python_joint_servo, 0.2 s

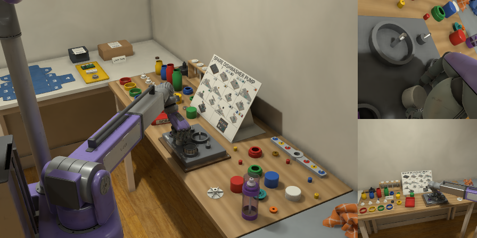R joints -54 86 205 -26 -102 103, 487 479 897, -21 2 -98, 58 -80 -14, 12, tips 11 25 120, 15 72 122, 7 32 70, -8 29 65, -18 30 57. Torso joints 662. Base. Camera 101 -940 1856, 23 84 -50, 96 -29 -5
arm.servo_j([-0.943, 1.499, 0.205, -0.446, -1.777, 1.791])
arm.gripper.move(0.012)
arm.move_thumb(0.011, 0.025, 0.120)
arm.move_index(0.015, 0.072, 0.122)
arm.move_middle(0.007, 0.032, 0.070)
arm.move_ring(-0.008, 0.029, 0.065)
arm.move_little(-0.018, 0.030, 0.057)
torso.move(0.662)
base.move(0.000, 0.000, 0.000)

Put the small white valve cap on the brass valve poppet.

arm.servo_j([-0.950, 1.506, 0.202, -0.466, -1.775, 1.801])
arm.gripper.move(0.025)
arm.move_thumb(0.014, 0.018, 0.121)
arm.move_index(0.015, 0.084, 0.123)
arm.move_middle(0.007, 0.034, 0.079)
arm.move_ring(-0.008, 0.030, 0.071)
arm.move_little(-0.018, 0.031, 0.065)
